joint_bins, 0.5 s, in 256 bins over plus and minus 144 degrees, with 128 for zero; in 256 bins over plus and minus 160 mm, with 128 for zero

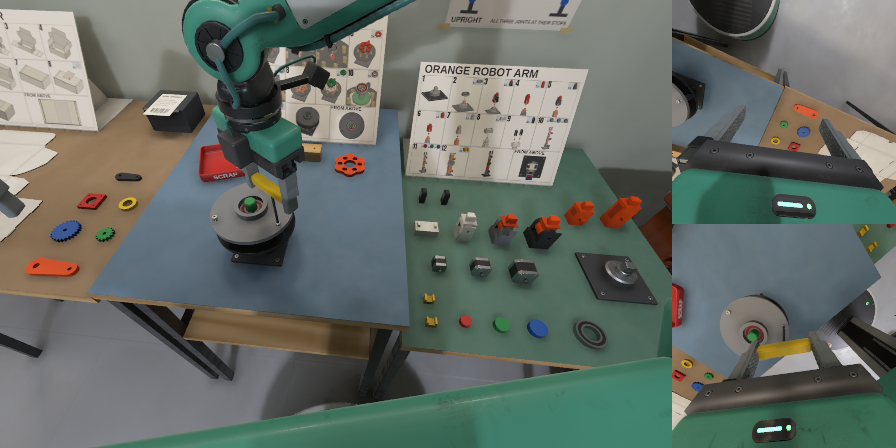R joints 136 7 -119 106 -47 63 125, 457 44 186, 2 0 -100, -75 -66 -1, 71. L joints 108 77 -79 120 108 -112 47, 420 401 235, 0 0 -100, 0 100 0, 110. Torso joints 505. Base. Camera 130 -7 491, 63 -9 -77, -14 -99 0

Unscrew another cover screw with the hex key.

119 131 137 128 119 136 80 142 128 128 128 128 128 128 128 255 129 128 128 128
